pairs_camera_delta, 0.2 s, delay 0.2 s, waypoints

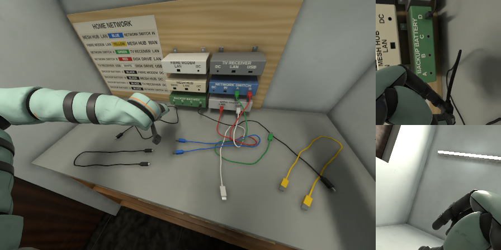R 112 -323 -42, -55 -77 33, -36 -13 -92, 16, tips 13 20 104, 13 60 105, 6 36 62. L -124 -29 500, -45 28 85, -61 59 -52, 1, tips 13 -30 104, 13 -49 106, 5 -38 53. Base. Head 17 27. Camera 415, -9 -71 -70

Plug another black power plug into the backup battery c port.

R: position x=+0 y=+0 z=+0 grip=+1 thumb thumb_x=+0 thumb_y=+1 thumb_z=+0 index index_x=+0 index_y=+0 index_z=+0 middle middle_x=+0 middle_y=+1 middle_z=-1 | L: position x=+44 y=-10 z=+3 rotation rx=+2.4 ry=+17.7 rz=+17.4 grip=-1 thumb thumb_x=+1 thumb_y=-11 thumb_z=-4 index index_x=+2 index_y=+13 index_z=-4 middle middle_x=+0 middle_y=+0 middle_z=+0 | base forward=+0 left=+0 turn_left=+0.0
